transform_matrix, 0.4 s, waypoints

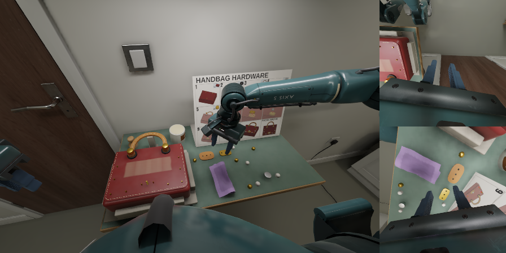R 396 -183 90, 0 0 -100, 78 63 -1, 49. L 309 341 172, 0 0 -100, 18 98 0, 30. Base. Head -10 43. Camera 111 -14 483, 72 -13 -68, -18 -98 0
right matrix: -0.629 0.777 -0.005 0.396 0.777 0.629 -0.003 -0.183 0.001 -0.005 -1.000 0.090; gripper: 0.049
left matrix: -0.984 0.178 0.000 0.309 0.178 0.984 0.000 0.341 0.000 0.000 -1.000 0.172; gripper: 0.030
base: 0.000 0.000 0.000
head: -0.176 0.751

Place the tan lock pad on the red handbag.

right matrix: -0.372 0.928 -0.008 0.409 0.928 0.372 -0.001 -0.166 0.002 -0.007 -1.000 0.064
left matrix: -0.987 0.162 0.003 0.306 0.162 0.987 0.008 0.349 -0.002 0.009 -1.000 0.172
